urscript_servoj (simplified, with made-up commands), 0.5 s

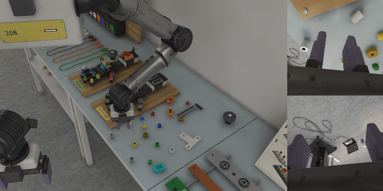R joints 69 13 -76 89 69 -98 72, 518 13 336, 0 0 -100, 0 100 0, 94. L joints -28 51 -43 124 11 -69 57, 102 266 47, 0 0 -100, 2 100 0, 31. Torso joints 542. Base. Camera 936 260 958, -74 8 -67, 12 99 -1
right: servoj([1.2032, 0.2187, -1.3247, 1.5476, 1.2044, -1.7145, 1.2579])
right: rq_move(0)
left: servoj([-0.4843, 0.8878, -0.7580, 2.1653, 0.1855, -1.2056, 1.0035])
left: rq_move(171)
set_torso([0.542])
set_base([0.000, 0.000, 0.0000])

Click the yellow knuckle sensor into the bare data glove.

left: servoj([-0.3253, 0.9556, -0.7472, 2.1226, 0.3787, -1.2008, 0.8083])
set_base([0.000, 0.000, -0.0001])
